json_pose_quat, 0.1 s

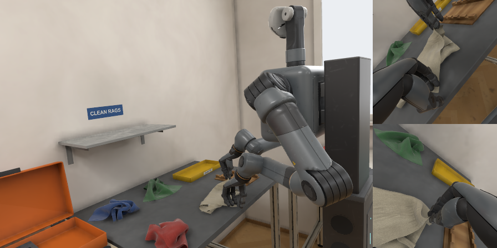R 408 -54 71, -1 -1 -100, 99 -11 -1, 0, tips 15 42 124, 24 49 125, 6 47 124, -13 48 121. L 274 76 17, -4 0 -100, -98 22 4, 22, tips 17 -27 124, 25 -66 125, 6 -66 125, -14 -66 121. Base. Camera -297 927 502, 69 -71 -13, -72 -69 -8
{"right": {"position": [0.408, -0.054, 0.071], "rotation": [0.000, -0.746, -0.666, 0.006], "gripper": 0.000, "thumb": [0.015, 0.042, 0.124], "index": [0.024, 0.049, 0.125], "middle": [0.006, 0.047, 0.124], "ring": [-0.013, 0.048, 0.121]}, "left": {"position": [0.274, 0.076, 0.017], "rotation": [0.013, 0.626, -0.779, -0.013], "gripper": 0.022, "thumb": [0.017, -0.027, 0.124], "index": [0.025, -0.066, 0.125], "middle": [0.006, -0.066, 0.125], "ring": [-0.014, -0.066, 0.121]}, "base": [0.000, 0.000, 0.000]}

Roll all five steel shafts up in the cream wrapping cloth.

{"right": {"position": [0.406, -0.052, 0.070], "rotation": [0.000, -0.746, -0.665, 0.006], "thumb": [0.021, 0.075, 0.108], "index": [0.022, 0.029, 0.115], "middle": [0.006, 0.038, 0.119]}, "left": {"position": [0.269, 0.077, 0.014], "rotation": [0.014, 0.626, -0.779, -0.017], "gripper": 0.023, "middle": [0.006, -0.066, 0.124], "ring": [-0.014, -0.067, 0.121]}}
